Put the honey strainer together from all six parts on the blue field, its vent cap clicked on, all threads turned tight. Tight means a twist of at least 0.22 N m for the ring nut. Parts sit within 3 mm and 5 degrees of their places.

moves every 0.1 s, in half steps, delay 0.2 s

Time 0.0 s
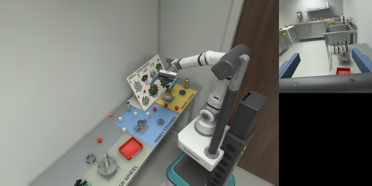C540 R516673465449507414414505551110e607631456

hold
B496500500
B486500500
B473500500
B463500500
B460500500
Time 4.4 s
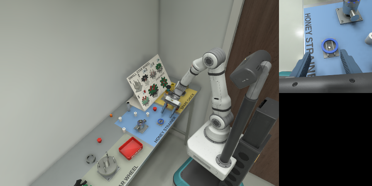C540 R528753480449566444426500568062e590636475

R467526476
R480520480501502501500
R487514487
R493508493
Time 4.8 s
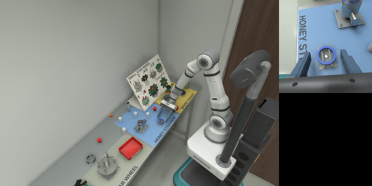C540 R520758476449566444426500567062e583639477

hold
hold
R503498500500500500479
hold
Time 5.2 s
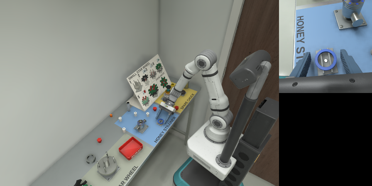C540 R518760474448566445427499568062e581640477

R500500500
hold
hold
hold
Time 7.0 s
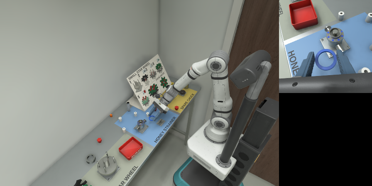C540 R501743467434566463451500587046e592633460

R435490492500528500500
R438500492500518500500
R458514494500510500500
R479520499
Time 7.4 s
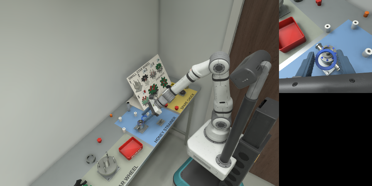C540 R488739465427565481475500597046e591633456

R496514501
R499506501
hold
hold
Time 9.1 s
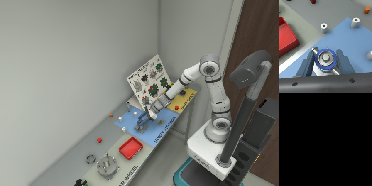C540 R482748464426565484479500598046e580636458

hold
hold
hold
R500500500
hold
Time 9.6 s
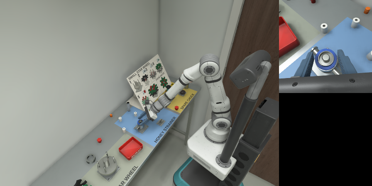C540 R482748464426566485479499598054e580636458

R504496501
R514488503
R525476508
R535460515
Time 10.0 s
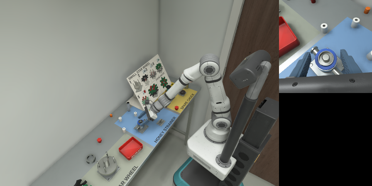C540 R482748464426566484479499598062e580636458

R531452525500504500474
R514452537501512501500
R493462544501520499500
R479472547501528493500
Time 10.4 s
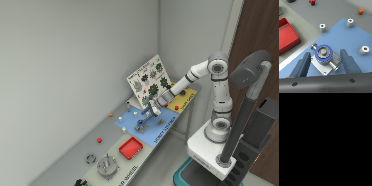C540 R488740468426566486480499598059e590633456

R475474545501534490500
R476476544503538492500
R476480544503540494500
R476484544504540499500
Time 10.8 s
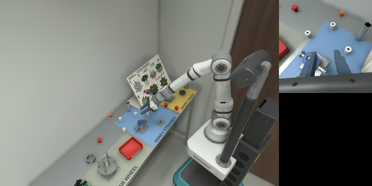C540 R484734477427569501500499600036e593632455

R475490543503538500500
R475492543503538503500
R472496543504538507500
R470500541507538510500
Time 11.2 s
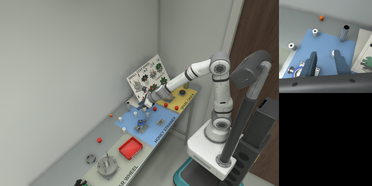C540 R480731485431570519524497597036e591633455

R470506538507538513500
R472510537506538514500
R470514535504534516500
R468518535506530517500
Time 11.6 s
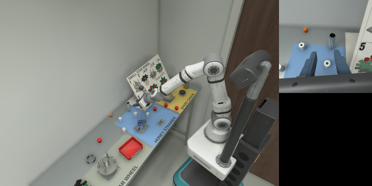C540 R474732494435564542551496586036e583635455

R470520533504522516500
R476522524503514508500
R487514516
R494506506
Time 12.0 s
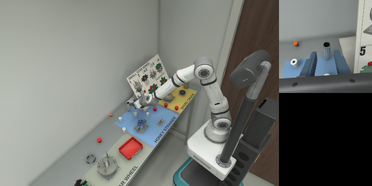C540 R469735500438557554565499576036e572639456

hold
R500500500
hold
hold
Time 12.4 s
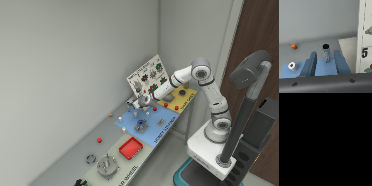C540 R467737502439556556568500574036e569641457

hold
R496504504
R489510511
R477520523
R469528531
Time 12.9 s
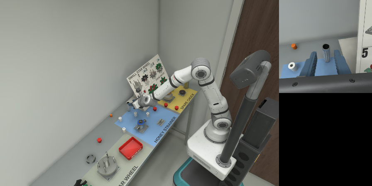C540 R467737502439556556567500574036e569641457

R469530531500502500500
R472524526
R480516517
R487512513
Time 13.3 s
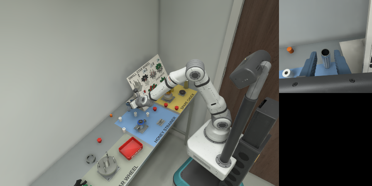C540 R462741507439556556568500574036e562645460

R493506507
hold
hold
R501500499500500500480
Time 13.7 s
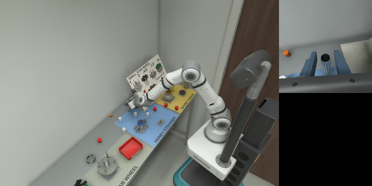C540 R458745511439556557568500573036e558647462

hold
hold
hold
hold
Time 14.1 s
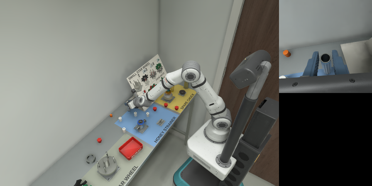C540 R458745511439556557568500573023e558647462

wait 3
R500486500
R501472496
R511450480500498500500
R524438459500494500500
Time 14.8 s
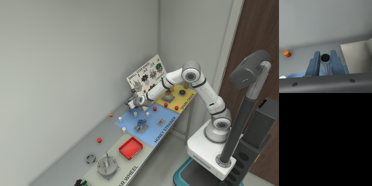C540 R458744511439556557568500573021e558647462

R538438431500488500500
R546452411500480500500
R551462398500472500500
R552464397500470500500
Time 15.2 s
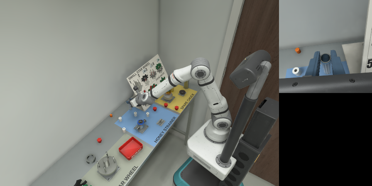C540 R463732501436556553564500577021e569641457

R552464397500470500500
R551466398500470500500
R546472408499476499500
R542480423499486499500
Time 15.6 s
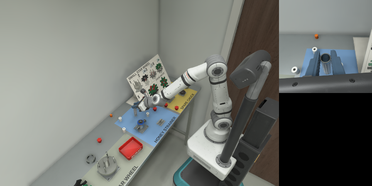C540 R474725480427555540547499588021e585634451

R527498448500492500500
R514512472
R504512490
hold
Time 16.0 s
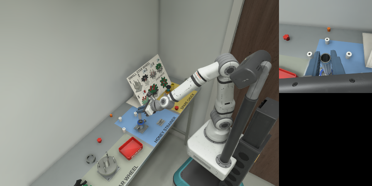C540 R481723466423555532539499592021e597631449

R500500500
hold
hold
hold
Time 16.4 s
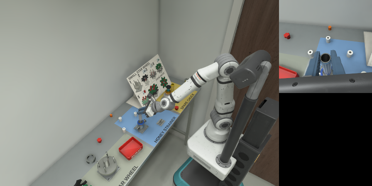C540 R481724466423555532538500592021e597631448

R500506500
R500516500
R500522500
R501522501
R501520501
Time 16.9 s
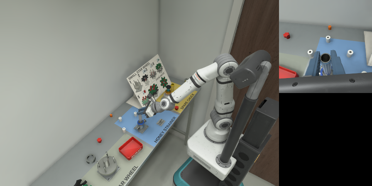C540 R481725466423555532538500592021e596632448

R501518501
R500512500499500499500
hold
hold
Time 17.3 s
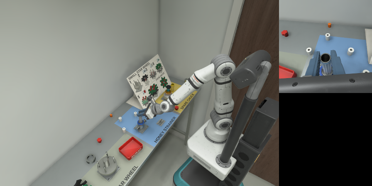C540 R481730466423555532538500592021e593632448

R500500500500500500515
hold
hold
hold
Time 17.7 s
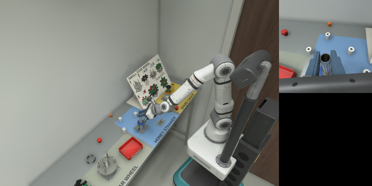C540 R481730466423556532538500592021e592632448

hold
hold
R501500499
R510492496
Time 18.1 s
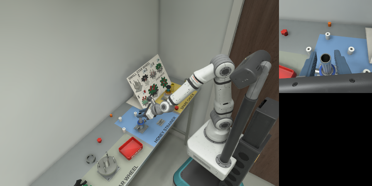C540 R481730466423556532538500592036e592632448

R523484491
R541470490
R554464491500500500506
R552466501500504500500
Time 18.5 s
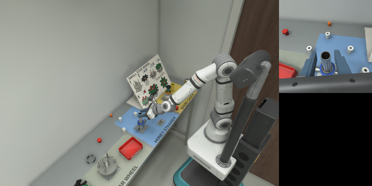C540 R484728465423556532538500592036e595632448

R548474517500508503500
R554476542500510503500
R568476568500510500500
R575474586500512497500
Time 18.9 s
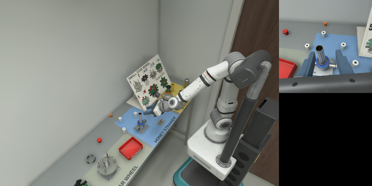C540 R493722465424555534541500591042e609630449

R571480596501512493500
R567488603503510492500
R563492607501508490500
R560496610501508490500
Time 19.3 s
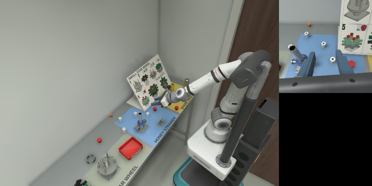C540 R509717483428557540548499588042e624631447

R555496609500508492500
R553498609501508493500
R550498609503506494500
R548500610503506494500
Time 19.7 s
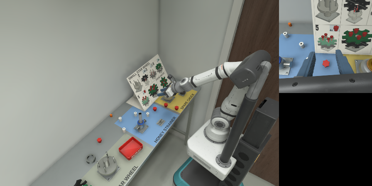C540 R521716505433560543552496586042e629632441

R550500612503504497500
R551498613504502501500
R551498613506500503500
R551502610508500503500
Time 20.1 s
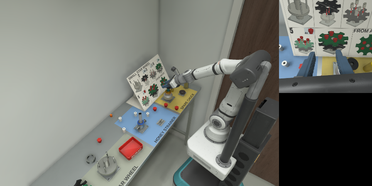C540 R529716524436562546554493584042e621631440

R551510607510500504500
R557526599507498504500
R563544587506498503500
R564568563500498503500
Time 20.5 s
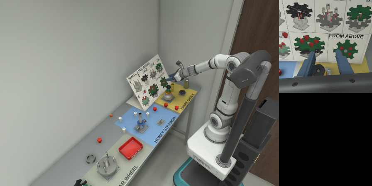C540 R541717548434557549553490584042e613630449

R561586538494500503500
R555596513489502500500
R547592496484504499500
R532572487486504497500
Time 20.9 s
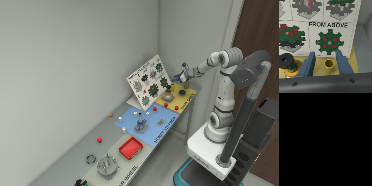C540 R554732560432557547552492585042e608632467

R520548489490502499500
R508524494
R503508497497500500500
hold
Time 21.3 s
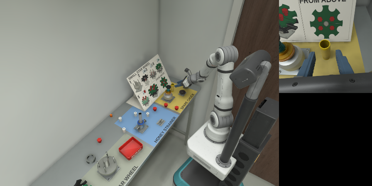C540 R560744558434561544554499584042e608634477

hold
hold
R494506503
R486512509
R473524516
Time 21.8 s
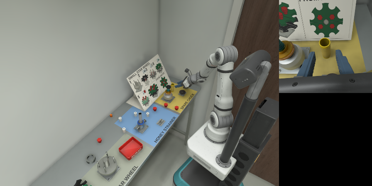C540 R560745558434561543554500584042e608635478

R463530523
R463532523
R469528520
R479520513
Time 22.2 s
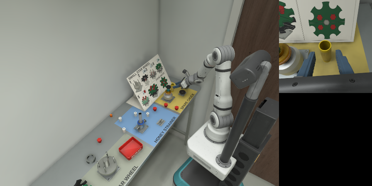C540 R555749561434561543554500584042e605637484

R484512510
R493506504
hold
R500500500
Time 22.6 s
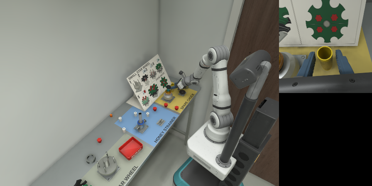C540 R550754564434561543554500584042e602640490

R500500500500500500480
hold
hold
hold
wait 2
